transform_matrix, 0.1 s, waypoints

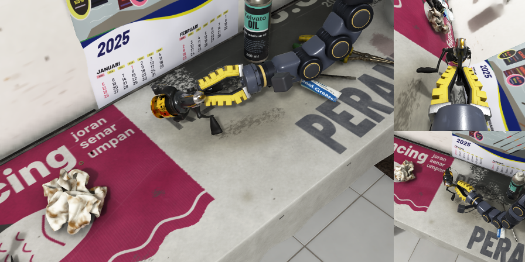R 575 101 81, 98 -15 -9, -2 -61 79, 3. Camera 785 619 564, -23 -66 -72, -92 39 -6
matrix: 0.177 -0.021 0.984 0.575 0.780 -0.607 -0.153 0.101 0.601 0.794 -0.092 0.081; gripper: 0.003

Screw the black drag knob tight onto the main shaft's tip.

matrix: 0.186 -0.046 0.981 0.574 0.732 -0.660 -0.170 0.102 0.655 0.750 -0.090 0.082; gripper: 0.000
